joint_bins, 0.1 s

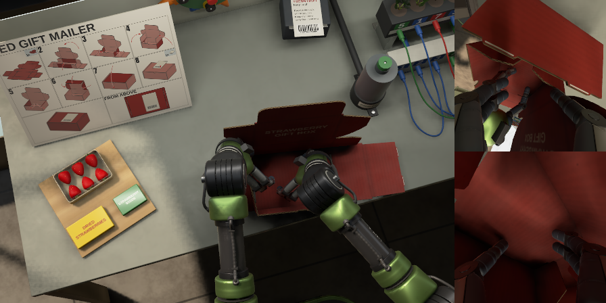R joints -26 3 95 -32 -71 -99, 529 -37 822, 19 25 -95, -71 70 4, 71, tips 0 -45 146, 12 43 147, -12 43 146. L joints -11 8 100 8 -70 -147, 556 50 899, -5 -47 -88, 97 19 -15, 67, tips 0 41 145, 12 -43 147, -12 -43 147. Torso joints 658. Base. Camera 231 211 2168, 29 -8 -95, -27 -96 0

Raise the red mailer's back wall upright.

128 128 128 128 128 128 153 128 128 128 128 128 128 128 128 128 128 127 128 126 129 130 141 128 129 128 128 128 128 128 128 128 128 128 128 128
